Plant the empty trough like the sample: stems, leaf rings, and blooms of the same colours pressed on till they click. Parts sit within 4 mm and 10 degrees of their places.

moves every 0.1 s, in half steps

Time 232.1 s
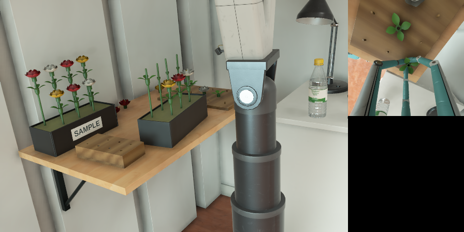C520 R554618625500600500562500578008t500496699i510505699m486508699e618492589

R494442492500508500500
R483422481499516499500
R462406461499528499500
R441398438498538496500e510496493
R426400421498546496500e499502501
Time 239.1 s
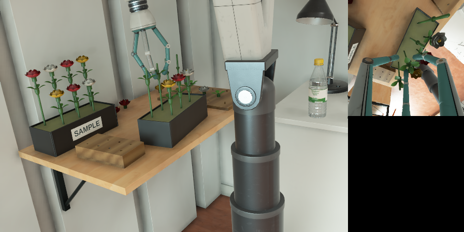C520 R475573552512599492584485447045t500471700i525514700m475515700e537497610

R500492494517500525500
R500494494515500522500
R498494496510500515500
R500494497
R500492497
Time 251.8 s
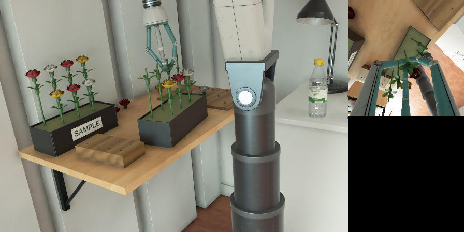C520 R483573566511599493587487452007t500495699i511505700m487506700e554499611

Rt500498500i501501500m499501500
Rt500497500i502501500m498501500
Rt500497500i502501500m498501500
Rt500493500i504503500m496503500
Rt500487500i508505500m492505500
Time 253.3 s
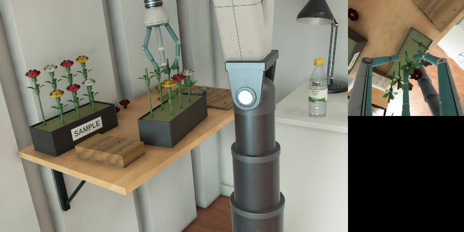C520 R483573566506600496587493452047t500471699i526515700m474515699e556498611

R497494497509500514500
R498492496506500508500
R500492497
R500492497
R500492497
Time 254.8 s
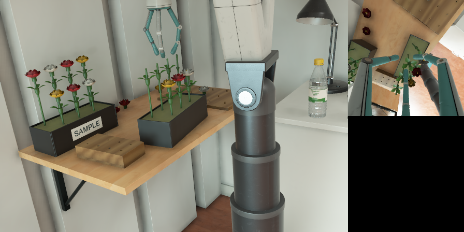C520 R483560574500600501579501439047t500471699i526515700m474515699e561493611

R531492618504552501500
R532514628504554501500
R532530628506554503500
R532538628504554504500
R531544627504554504500
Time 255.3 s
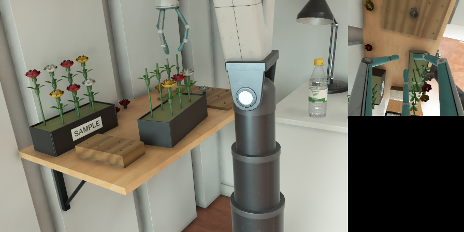C520 R489564599499600503553503415047t500471699i526515700m474515699e576494609

R532548625504554504500
R531552624506554503500
R531556624506554503500
R532556622504554504500
R531558621504554504500
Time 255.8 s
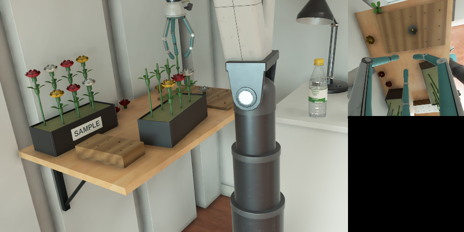C520 R495575623499600506519506402047t500471699i526515700m474515699e584495607

R531560621506556506500
R531562621506556506500
R531562618506554506500
R531562618504554507500
R531564618504554507500e479508508
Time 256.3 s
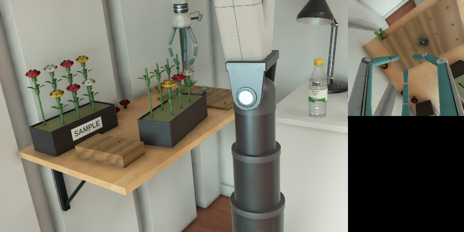C520 R501587647498600508482508402047t500471699i526515700m474515699e584496607

R531566618504554507500
R529566617504554507500
R529566617504554507500
R531566615504554507500
R529566611504552507500
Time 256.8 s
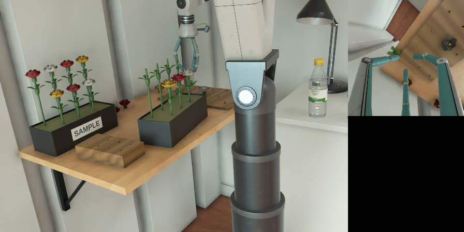C520 R506601671497599510448507415046t500471699i526515700m474515699e576500609

R528562604504550507500
R522550584506540506500
R517534560504530504500
R511518532
hold
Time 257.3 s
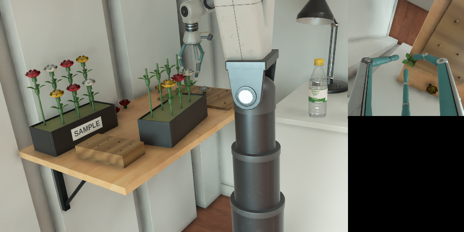C520 R510610685497599513430507429046t500471699i526515700m474515699e567506610

R501500501
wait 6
R501494496
hold
hold
R498500493500496500500
R497510492501492499500
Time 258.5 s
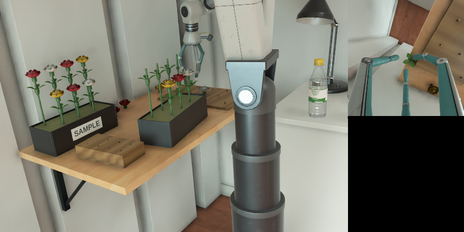C520 R510610686497599513430507429046t500471699i526515700m474515699e566506610

R496524493501486499500
R496538496501484499500
R497542500501486499500
R499540499
R499530499
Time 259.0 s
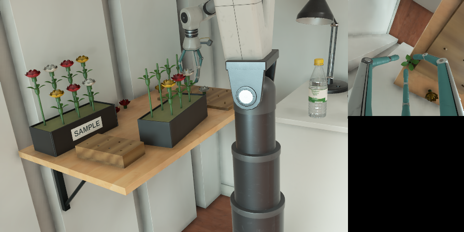C520 R509617686497599513436508424046t500471699i526515700m474515699e563510610

R501522499
R500512497
hold
hold
Rt500502500i497499499m502499500
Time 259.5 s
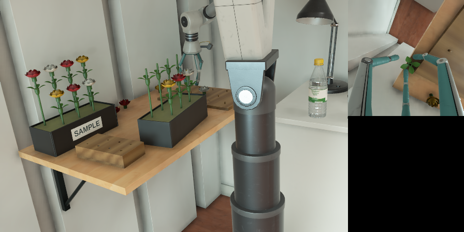C520 R509620686497599514436508423046t500471699i526515700m474515699e561512609

Rt500504500i495497499m504498500
R500496494t500504500m504498500
Rt500504500i496498500m504498500
Rt500504500i496498500m504498500
Rt500504500m504498500
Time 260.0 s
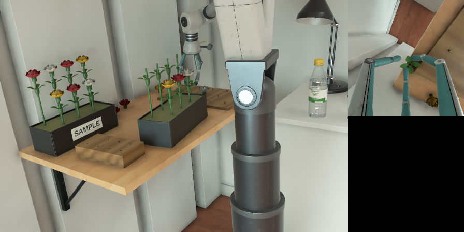C520 R509620686497599514436508423032t500477699i519511699m480511699e561512609

Rt500504500i496498500m504498500
Rt500504500i497498500m504498500
Rt500504500i496498500m504498500
Rt500504500i496498500m504498500
Rt500504500m504498500
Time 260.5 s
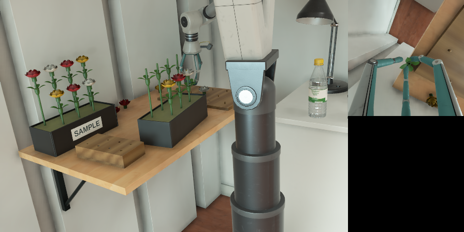C520 R509620686497599514436508423021t500484699i515508699m485508700e561512609

Rt500504500i500501500m504498500
Rt500504500i501501500m500500499
Rt500504500m499501500
Rt500504500m499501500
Rt500504500
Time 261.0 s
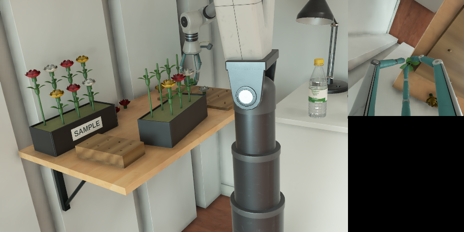C520 R509620686497599514436508423017t500490699i516509699m485508700e561512609

Rt500504500
Rt500504500
Rt500504500
Rt500501500
Rt500501499i495497498m505497498
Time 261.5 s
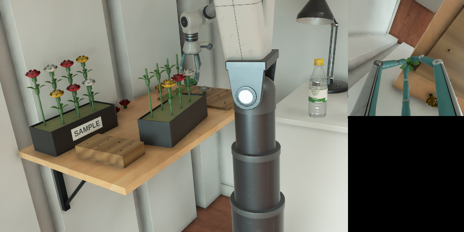C520 R509620686497599514436508423013t500495699i516509699m486508700e561512609

hold
Rt500502500i495497499m505497499
hold
R500496494t500502499
Rt500502499
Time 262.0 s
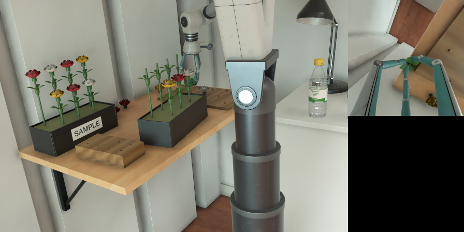C520 R509620686497599514436508423011t500495699i514508699m487507699e561512609

R498496493
hold
R500494492
hold
hold
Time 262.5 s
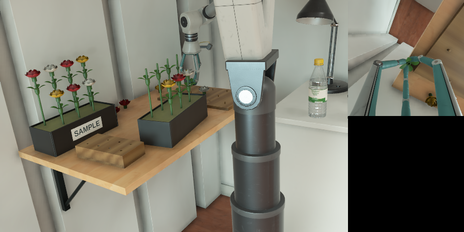C520 R508620686497599514436508423011t500495699i514508699m487507699e561512609

R501496496
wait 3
R501484496
R501470493
R501452490499500501500
R500438480497498503500
